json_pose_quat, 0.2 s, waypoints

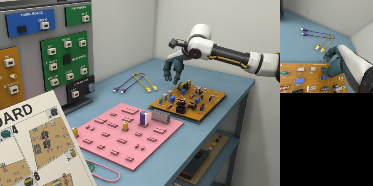R 500 -514 79, 6 4 -100, 65 -76 1, 28, tips 15 26 124, 24 68 125, 6 68 126, -10 40 66, -22 39 59. Base. Camera 420 589 489, 17 -90 -40, -98 -20 3
{"arm": {"position": [0.500, -0.514, 0.079], "rotation": [0.008, -0.936, -0.349, -0.034], "gripper": 0.028, "thumb": [0.015, 0.026, 0.124], "index": [0.024, 0.068, 0.125], "middle": [0.006, 0.068, 0.126], "ring": [-0.010, 0.040, 0.066], "little": [-0.022, 0.039, 0.059]}, "base": [0.000, 0.000, 0.000]}

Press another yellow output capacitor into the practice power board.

{"arm": {"position": [0.513, -0.495, 0.079], "rotation": [0.010, -0.932, -0.361, -0.033], "middle": [0.006, 0.069, 0.126], "little": [-0.021, 0.039, 0.059]}}
